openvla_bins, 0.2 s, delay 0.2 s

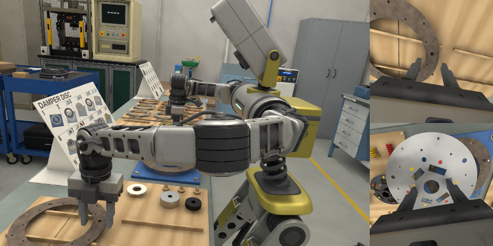R -40 39 1050, -9 95 30, 6 31 -95, 73. L -208 232 614, -8 95 30, 99 10 -4, 50. Base. Camera 457, 8 -95 -30

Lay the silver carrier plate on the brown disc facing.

123 136 107 127 138 132 148 128 128 128 128 128 128 116 128 128 128
